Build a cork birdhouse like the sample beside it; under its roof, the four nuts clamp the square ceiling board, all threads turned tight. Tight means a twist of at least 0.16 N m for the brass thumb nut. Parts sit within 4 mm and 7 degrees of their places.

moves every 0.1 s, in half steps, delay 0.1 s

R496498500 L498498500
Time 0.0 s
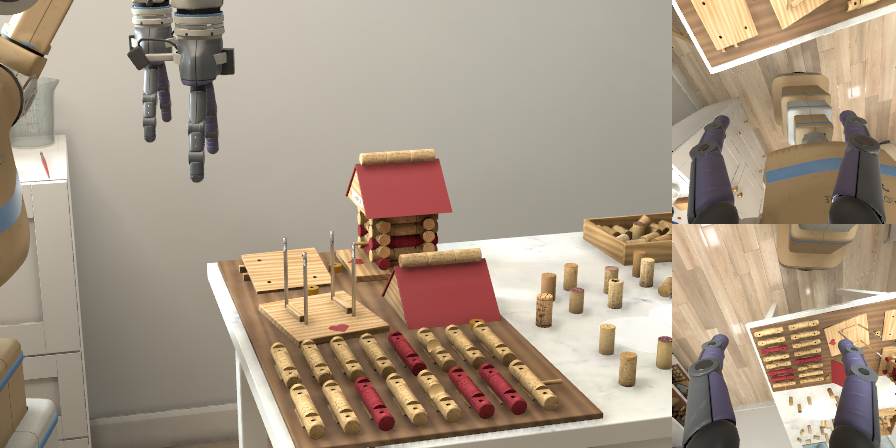C516 R458571592500600500502500600126t500426646i500574647e402512581 L431577674500600500498500400126t500575646i500426647e397507720

hold
R498500500
Re508498495 Le508498500
L496500500
Re509490487 Le510492503
Re511488481 Le512488503
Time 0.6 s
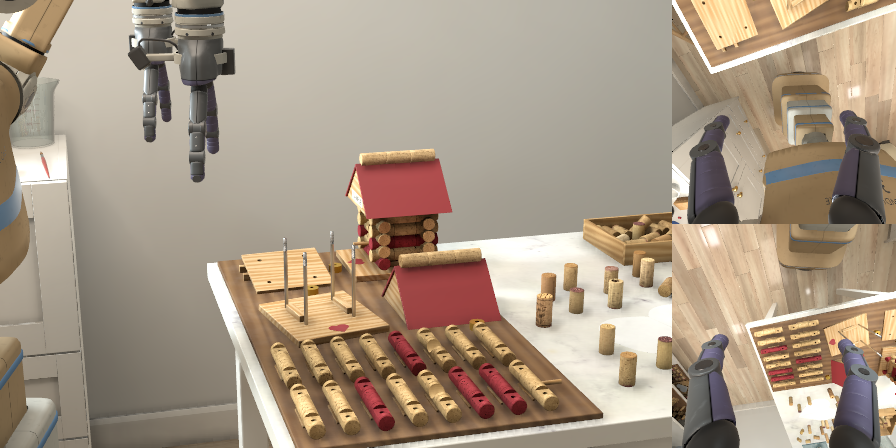C516 R458572592500600500502500600126t500426646i500574647e403511579 L431578674500600500498500400126t500575646i500426647e398506720

Re513486479 Le514486505
R496500498e515488479 Le516488505
Re515486477 Le516486505
Re513484477 Le518484503
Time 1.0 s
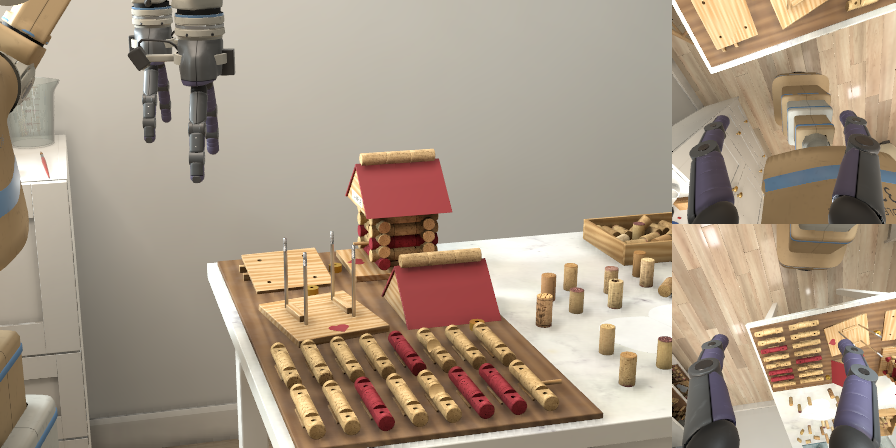C516 R458572592500600500502500600126t500426646i500574647e405507573 L431577674500600500498500400126t500575646i500426647e401502722

Re513482477 Le518482503
Re515480479 Le520482503
Re515480479 Le520480503
Re517480479 L498498500e520478501
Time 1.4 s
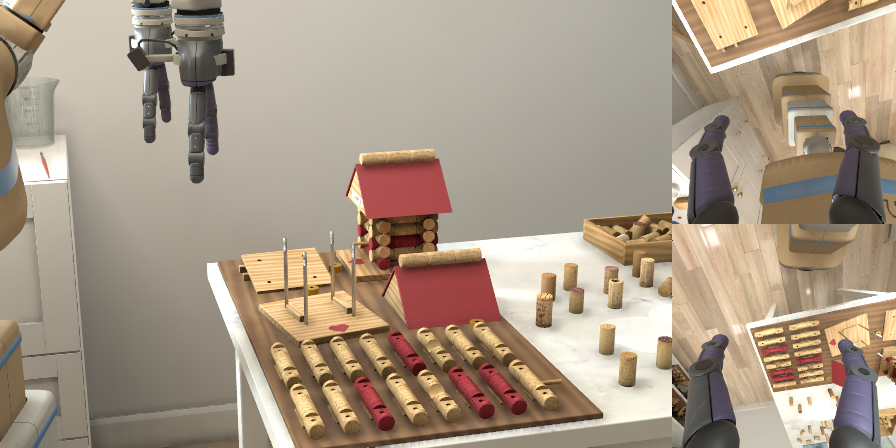C516 R458572592500600500502500600126t500426646i500574647e407502568 L431577674500600500498500400126t500575646i500426647e404498723

Re517480481 Le522478501
Re517480483 Le522480499
Re515480485 Le520480499
Re515482487 Le520480497
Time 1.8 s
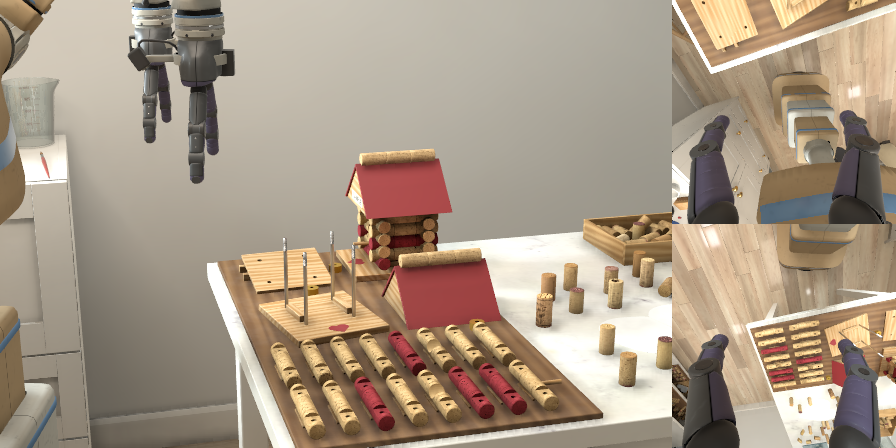C516 R458572592500600500502500600126t500426646i500574647e410497564 L431577674500600500498500400126t500575646i500426647e408493723

Re515482489 Le520480497
Re515482491 L498498500e520480495
Re514482493 Le518480495
Re514482493 Le518482495
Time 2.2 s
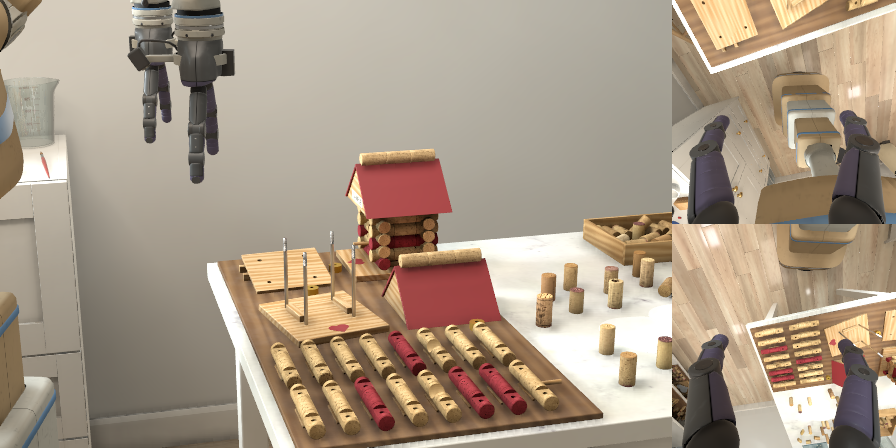C516 R458572592500600500502500600126t500426646i500574647e413493561 L431577674500600500498500400126t500575646i500426647e412488723

Re514482495 Le518482495
Re514482495 Le518482495
Re514482497 Le518482493
Re514484497 Le518484493
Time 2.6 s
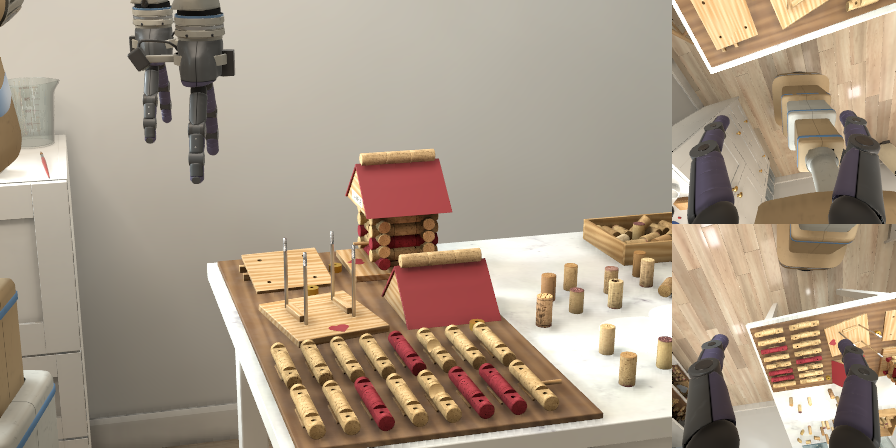C516 R458572592500600500502500600126t500426646i500574647e415488559 L431577674500600500498500400126t500575646i500426647e416484722

Re514484499 Le518484493
Re514484499 Le518484493
Re514484501 Le518484493
Re514484501 Le517484491
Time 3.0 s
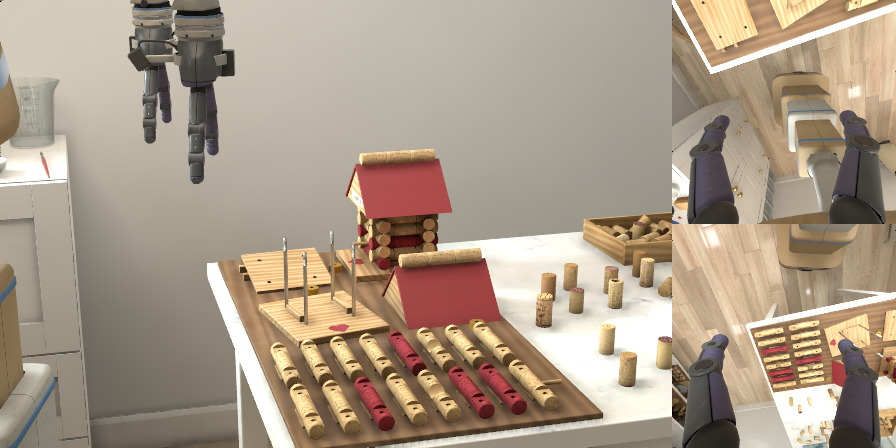C516 R458572592500600500502500600126t500426646i500574647e418484558 L431578674500600500498500400126t500575646i500426647e419480720

Re512484501 Le517486491
Re512484503 Le516488493
Re510488503 Le512490493
Re508490504 L498496500e510492495
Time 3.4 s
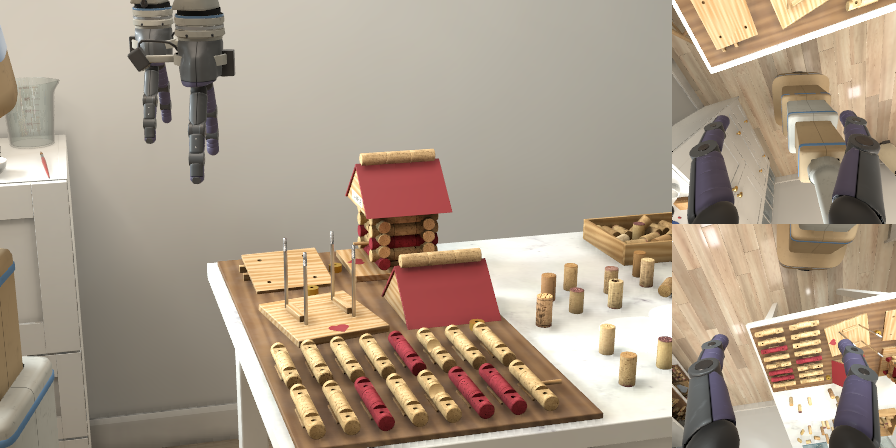C516 R458572592500600500502500600126t500426646i500574647e420481558 L431578674500600500498500400126t500575646i500426647e422477718

Re508494504 Le508494496
Re508494504 Le508494496
R498494500
Re504496504 Le504496498
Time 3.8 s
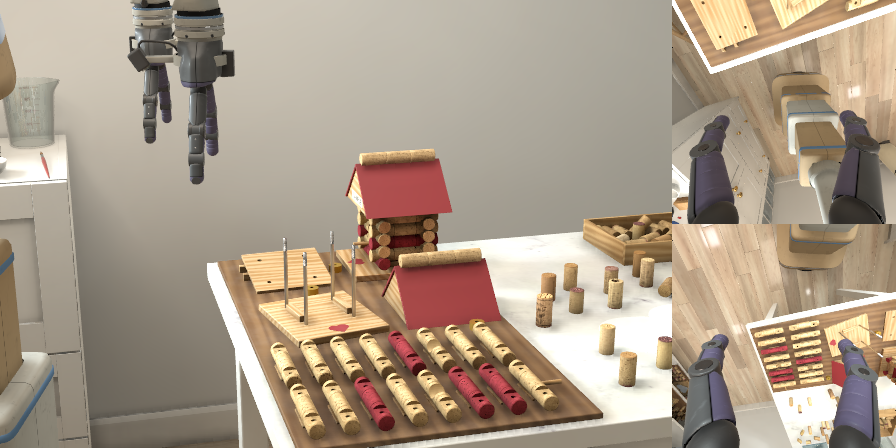C516 R458572592500600500502500600126t500426646i500574647e421479558 L431577674500600500498500400126t500575646i500426647e424476718

L496496502
Re504498504 Le504498498
hold
hold
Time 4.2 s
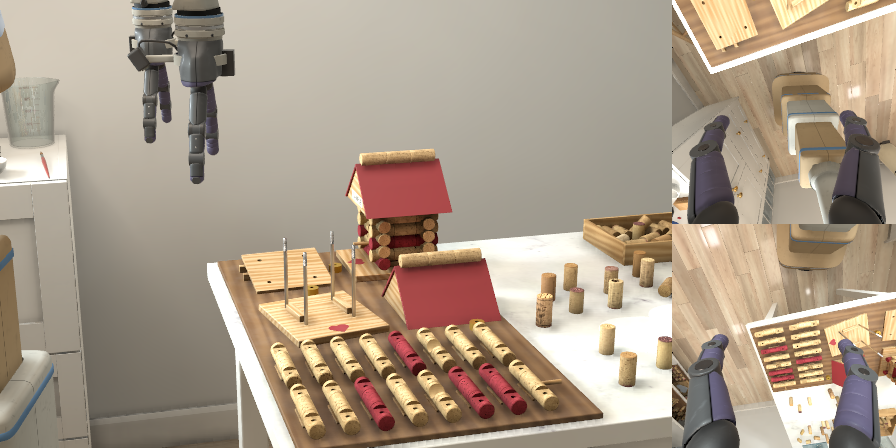C516 R458572592500600500502500600126t500426646i500574647e421478558 L431577674500600500498500400126t500575646i500426647e424475717

hold
hold
B501500502
B505499511
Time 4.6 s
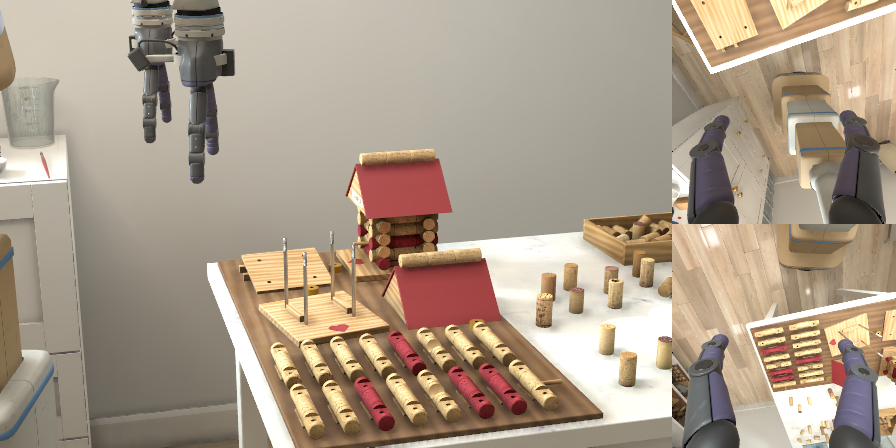C516 R458572592500600500502500600126t500426646i500574647e422478558 L431577674500600500498500400126t500575646i500426647e424475718

B511498523
R500498502 B518498536
B523498547
B528497558
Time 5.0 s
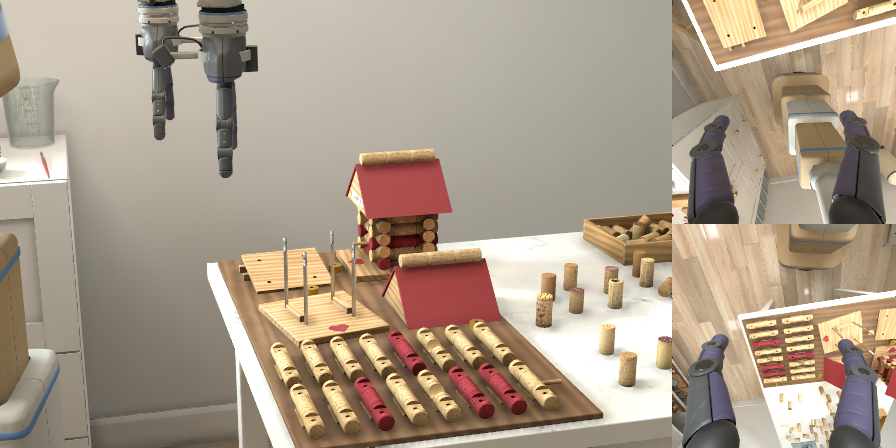C516 R470572602500600500492500600126t500426646i500574647e437478565 L434577681500600500508500400126t500575646i500426647e423475724

B532497565
B535497572
B538497577
B538497578
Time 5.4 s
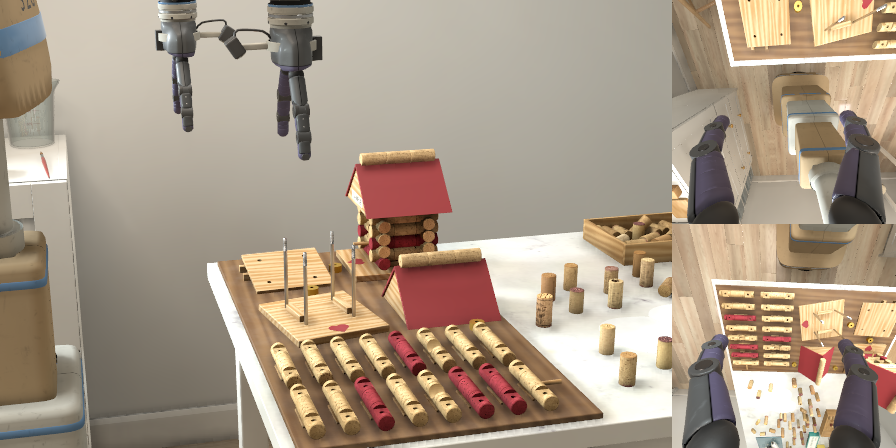C516 R490572627500600500471500596126t500426646i500574647e465478583 L439577696500600500529500404126t500575646i500426647e419475736

B537497576
B536497575
B534498569
B529498559
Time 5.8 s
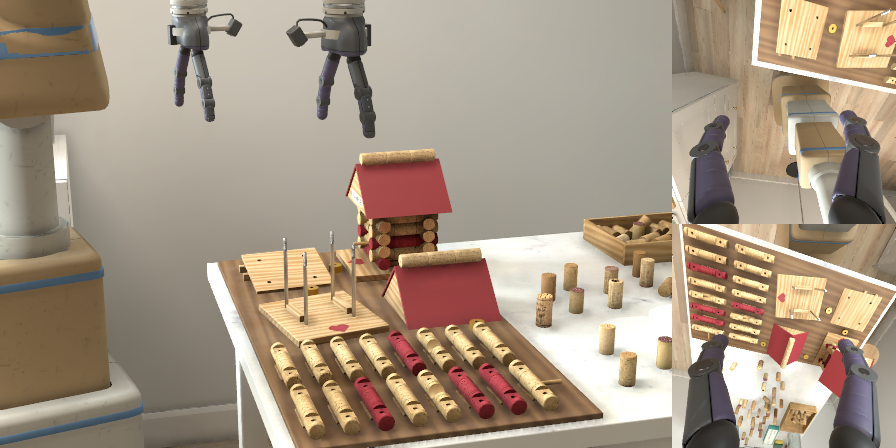C516 R505572656499600500451500587126t500426646i500574647e490478608 L440577713500600500549500413126t500575646i500426647e412475748

B526497552
B519498539
B513499526
B506499514
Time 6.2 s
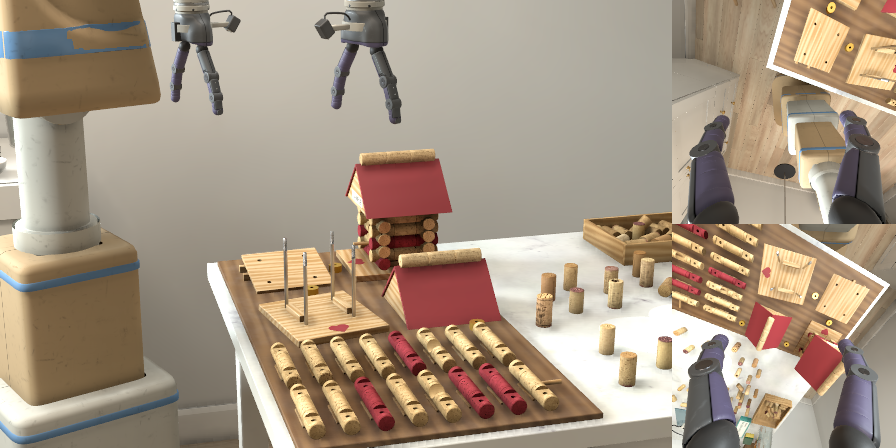C516 R510572675500600500441500581126t500426646i500574647e502478625 L439577723500600500559500419126t500575646i500426647e407475754

hold
hold
hold
hold
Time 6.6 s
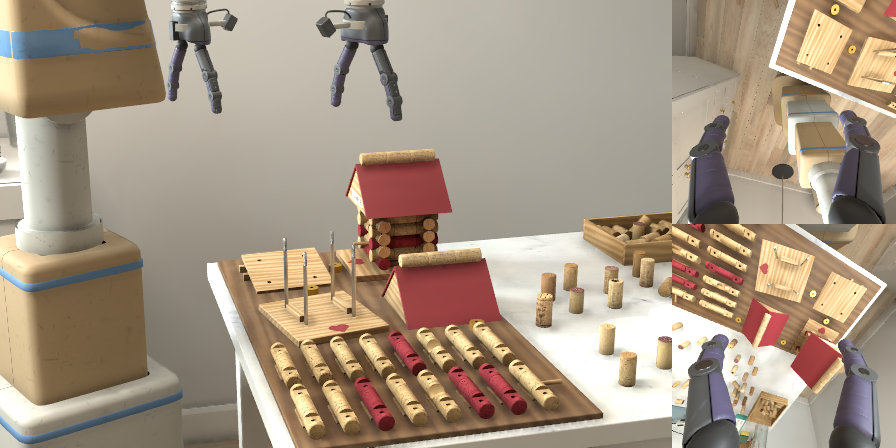C516 R510571675500600500440500580126t500426646i500574647e503478626 L438577723500600500560500420126t500575646i500426647e406475754

hold
hold
hold
hold
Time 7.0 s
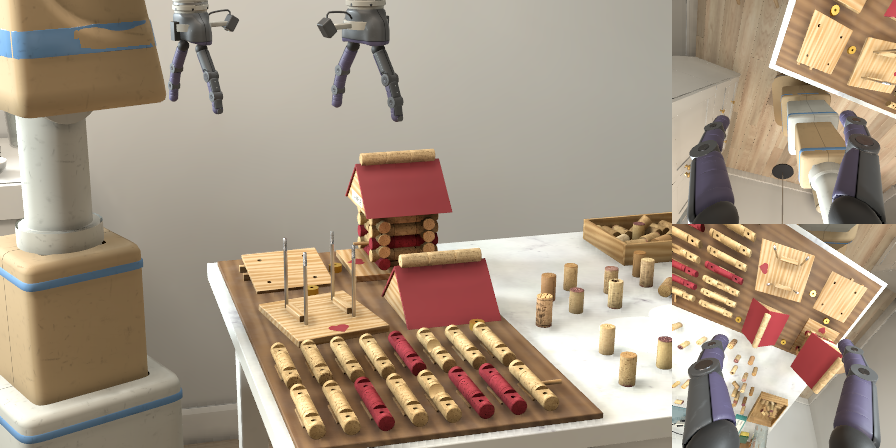C516 R510572676500600500440500580126t500426646i500574647e503478626 L439577723500600500560500420126t500575646i500426647e406475754

E497510
E491532
E484556
E481566
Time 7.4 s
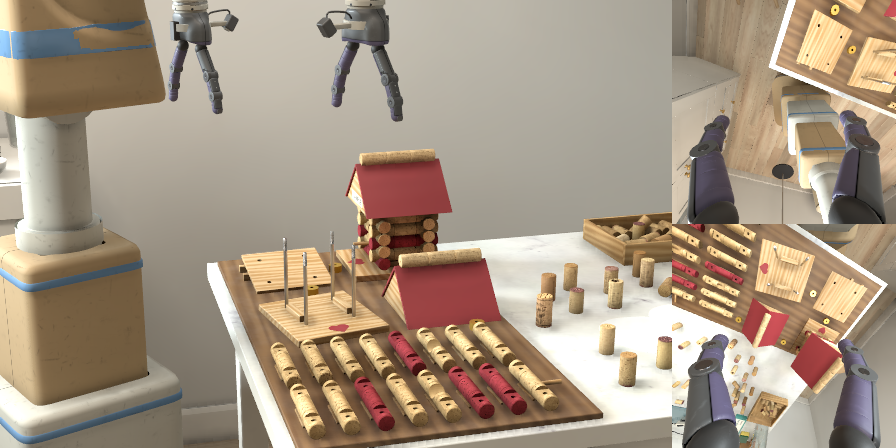C516 R510571676500600500440500580126t500426646i500574647e503478626 L439577723500600500560500420126t500575646i500426647e406475754

E485555
hold
hold
hold
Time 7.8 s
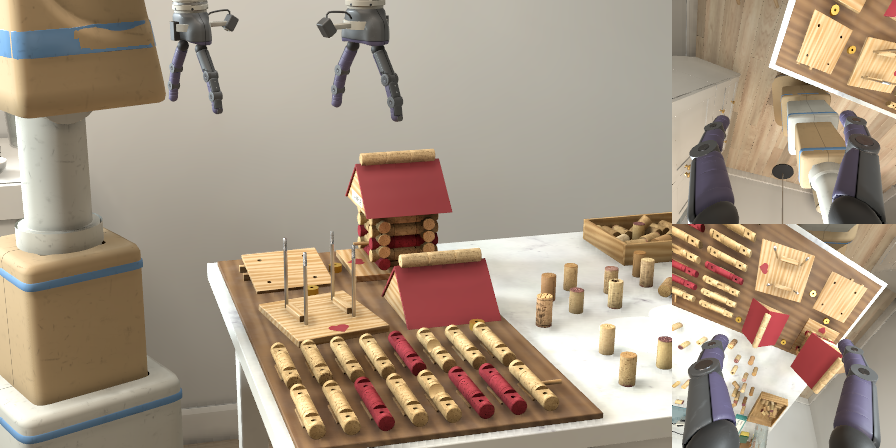C516 R510571676500600500440500580126t500426646i500574647e502478626 L439577723500600500560500420126t500575646i500426647e406475754

hold
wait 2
R498500496t500501500i500499500 L497498500500498500500
R498512479499502502500t500503501i500495502 L493500502500492500500
R497526458499506504500t500512504i500482505 L488502509500484500500
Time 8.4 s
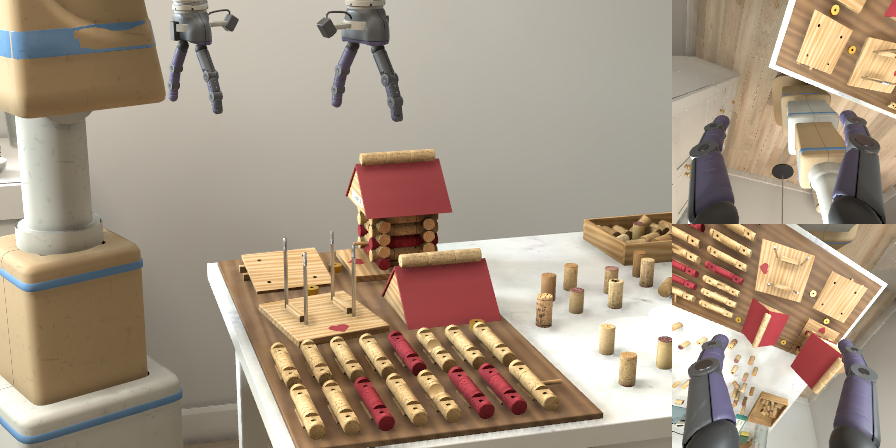C516 R510572675500600500440500580126t500426646i500573647e503479625 L439577724500600500561500421126t500575646i500426647e406475754

R497544433498508509500t500504501i500494502 L482504514500474500500
R499556417498510509500t500511503i500484504 L480504517500468500500
R499562407497512510500t500498499i500502499 L478506519500464500500
R499560407497512510500t500506501i500490501e529554434 L477506520500462500500
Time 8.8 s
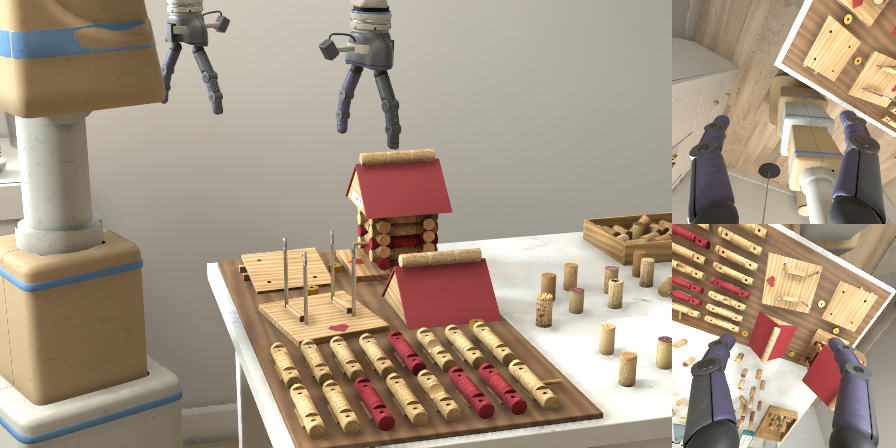C516 R510583660494600499446497584107t500436649i500560651e510486612 L435579727500600500575500434126t500575646i500426647e403477758

R500560410496510509500t500492497i500512496e523554435 L477506520500464500500
R499560412496510509500e517558438 L477506520500464500500
R497560410496510509500i500513496e512556434 L477506520502464501500
R498562409496512509500 L476506522502464501500
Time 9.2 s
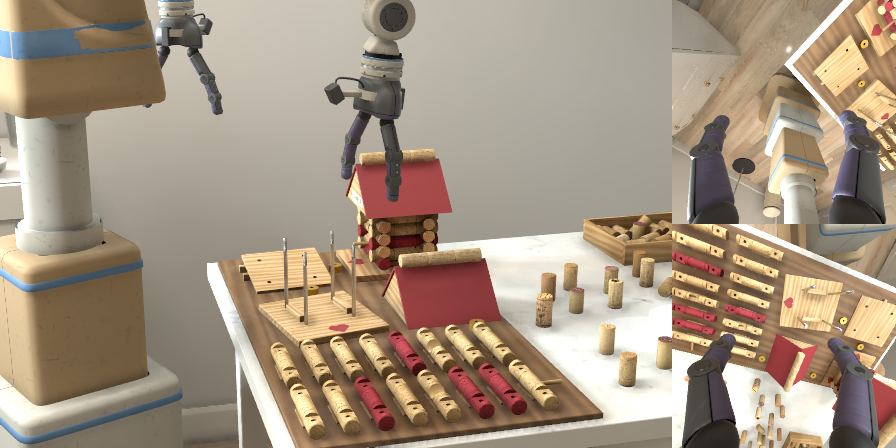C516 R510596641486599497453496588121t500430647i500567648e514498596 L431580732500600500591500458126t500575646i500426647e399479763

R499560412496512509500e503550442 L477506520500464500500
R499558412496510509500e499548447 L477506520500464500500
R497560410496510509500e494550448 L476508522500464500500
R499562412494510508500e489548454 L476508522500464500500
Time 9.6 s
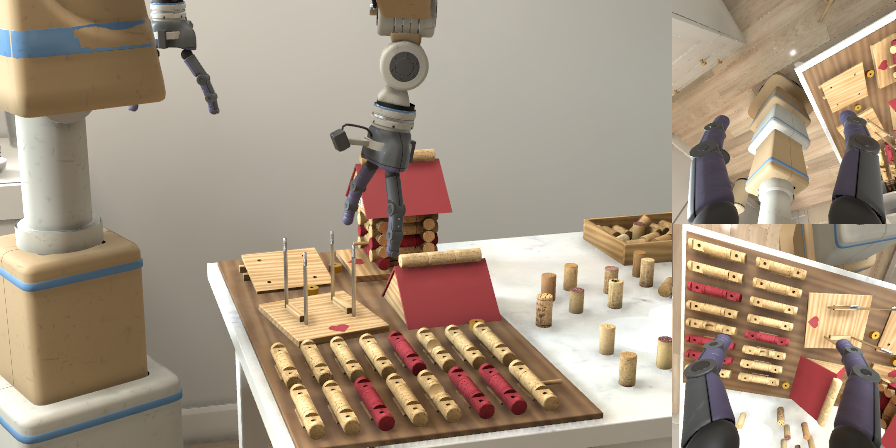C516 R510610621478597495461496592126t500428646i500571647e514508583 L427582736500600500599500484126t500575646i500426647e394481767

R500560413494510508500 L477506520500464500500
R499560412494512508500 L477506520500464500500
R499558412494512508500e486544472 L477506520500464500500
R499560412494510508500 L476506522501464498500
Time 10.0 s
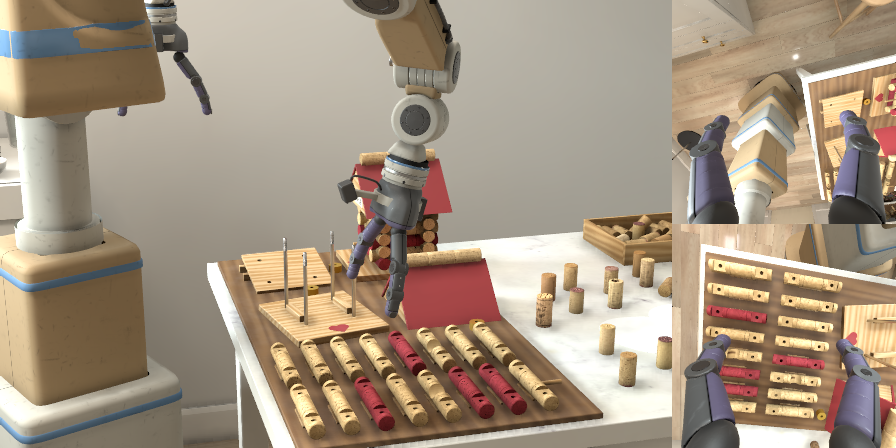C516 R510624602471596493469497595126t500428646i500571647e511517575 L422584741500600500599500510126t500575646i500426647e388483770

R497560413494510508500 L476508522502464501500
R499554422495510506500 L476508522502464501500e473520520
R497544443496506505500 L476506522500464500500e472526517
R497532468496504502500e492536511 L476506522500464500500e471516516
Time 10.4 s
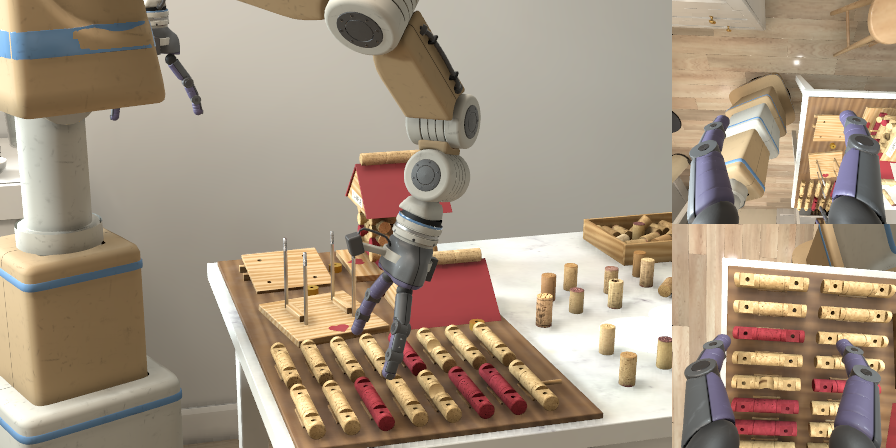C516 R511637585464593492476499597126t500428646i500571647e508526575 L418586745500600500593500537126t500575646i500426647e382487774

R498514489497502500500 L476508522500464500500
R497504498 L476508522500464500500
L479506522500466500500
L480504520501468498500e472522511
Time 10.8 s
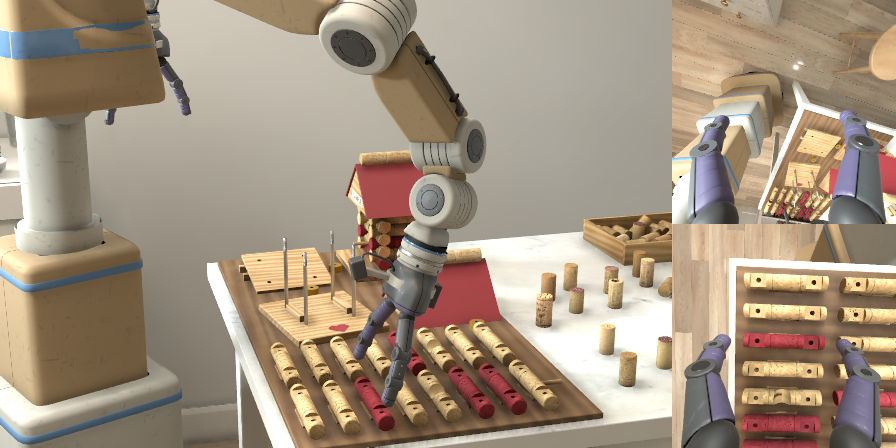C516 R510640582463593491477500597126t500428646i500571647e508529575 L413588750500600500580501560126t500575646i500426647e376489777

L484504515501474498500e480522507
L488502509500484500500e489510504
L492500504500492500500e497504500
Le500502500
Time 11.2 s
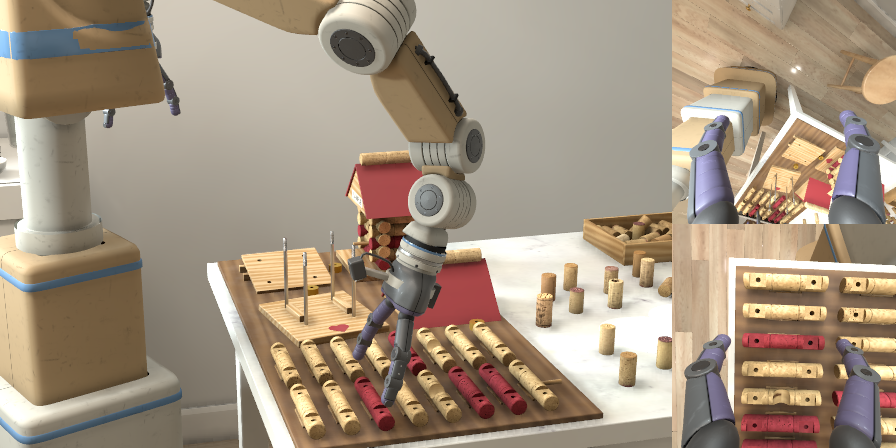C516 R510640582464593491477500597126t500428646i500571647e508528575 L411589753500600500569500573126t500575646i500426647e372492778

L498498499
hold
hold
hold
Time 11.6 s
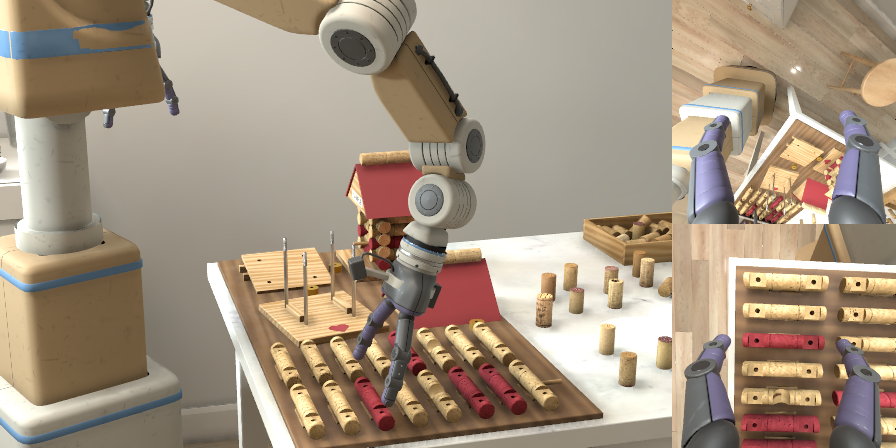C516 R510640582464593491477500597126t500428646i500571647e508528575 L411589753500600500568500573126t500575646i500426647e372492778

R496494499 L496496499
hold
L496496499
R497496500
hold
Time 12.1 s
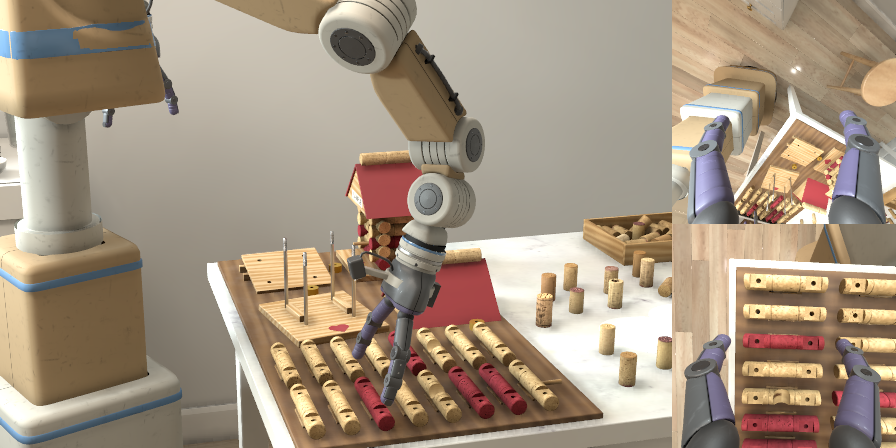C516 R510640582464593491477500597126t500428646i500571647e508528575 L411589753500600500569500573126t500575646i500426647e372492778

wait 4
R497510500
R499524502
R497532500
R498532499
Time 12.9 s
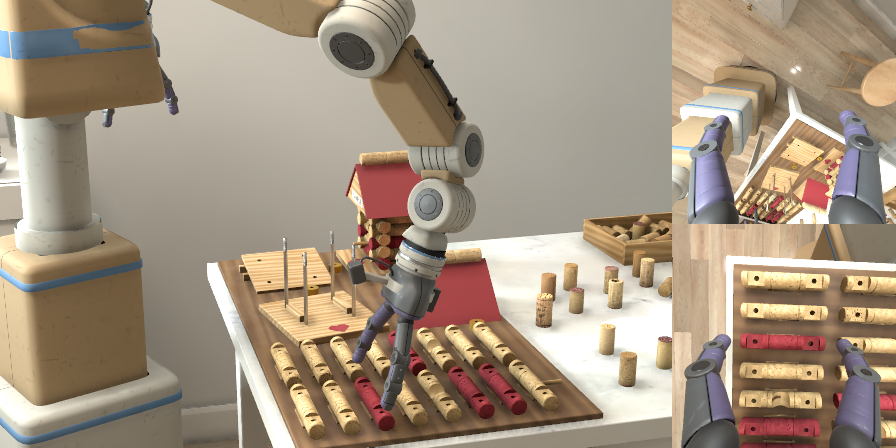C516 R510643582463593491477500597126t500428646i500571647e507532578 L411589753500600500569500573126t500575646i500426647e372492778

R498528499
R498522499
R497510500
hold
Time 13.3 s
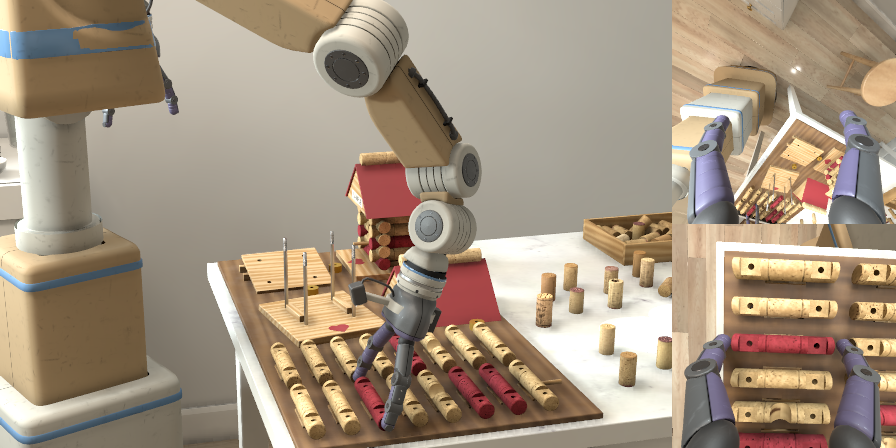C516 R510649582463593491477500597126t500428646i500571647e505537582 L411589753500600500569500573126t500575646i500426647e372492778

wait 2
Rt500505500i500495500
hold
Rt500505500i500495500
Ri500499500
Rt500511503i500480504
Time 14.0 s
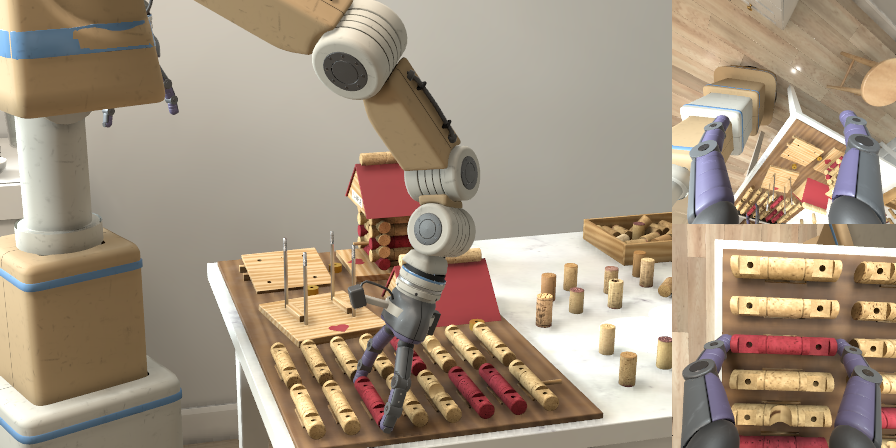C516 R510649582464593491477500597118t500433646i500567646e505537581 L411589753500600500569500573126t500575646i500426647e372492778

Rt500525504i500458503
Rt500537502i500442497
hold
R497486500500502500500t500538500i500443495
R498468503500506500500
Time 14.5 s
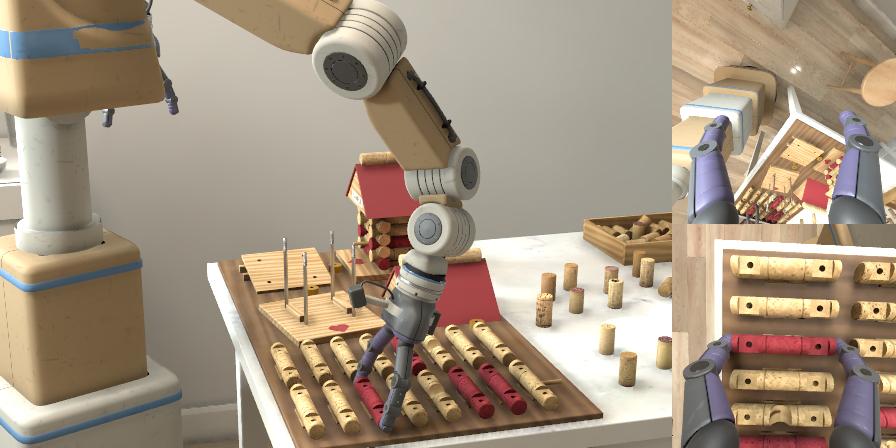C516 R510649583463593492477500597113t500435647i500565647e506536581 L411589753500600500569500573126t500575646i500426647e372492778

R495456516500514500500
R491454538500526500500
R487458555500536500500
R483464562500540500500
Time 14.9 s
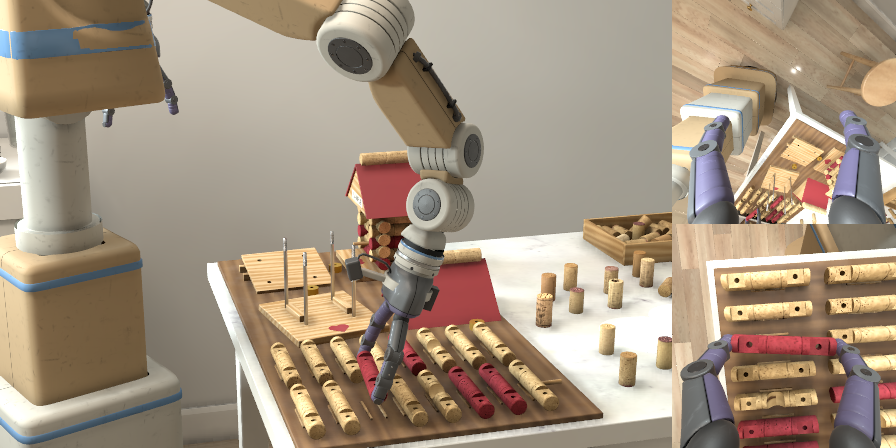C516 R509640590463593498495500600113t500435646i500565647e507529575 L411589753500600500569500573126t500575646i500426647e372492778

R483466567502540501500
R485468566502540501500
R485468566502540501500
R484468565500538500500
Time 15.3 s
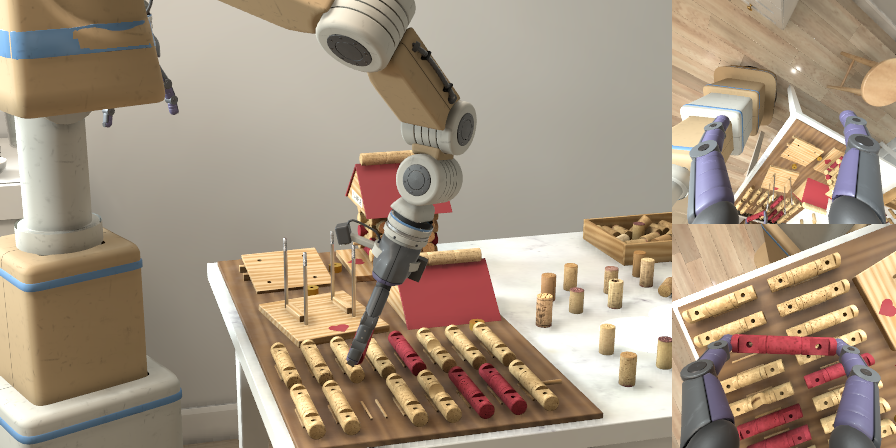C516 R506634604464593509524500597113t500435646i500565647e507527571 L411589753500600500569500573126t500575646i500426647e372492778

R483468567500538500500
R484470565500540500500
R484470565502540501500e501492498
R484468565502540501500
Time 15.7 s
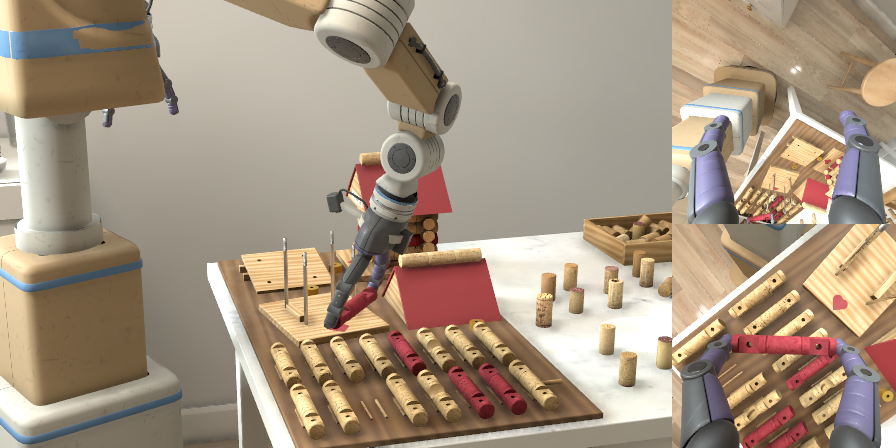C516 R503628619468593519551500586113t500435646i500565647e507526570 L410589753500600500569500573126t500575646i500426647e372492778

R484468565500538500500
R484468565500538500500
R485468566503540500500
R485468566503540500500
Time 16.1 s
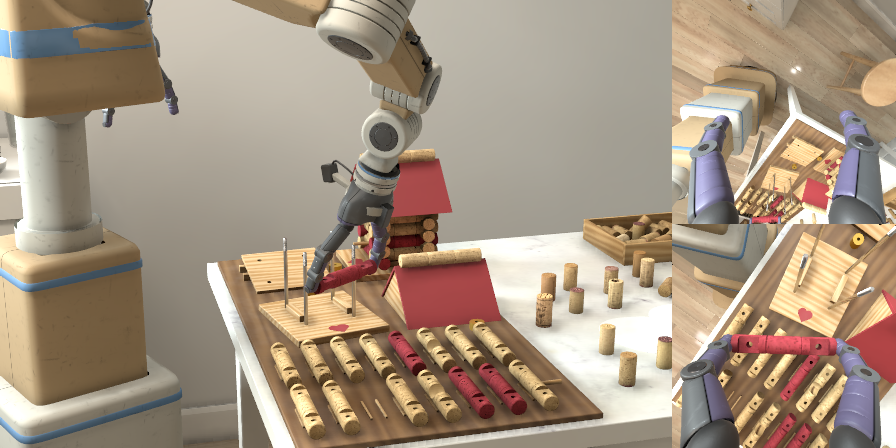C516 R501621633475593527573500568113t500435646i500565647e507526570 L411589753500600500569500573126t500575646i500426647e372492778

R484468565500538500500
R483470562500536500500
R487474555500532500500
R491480538501524498500
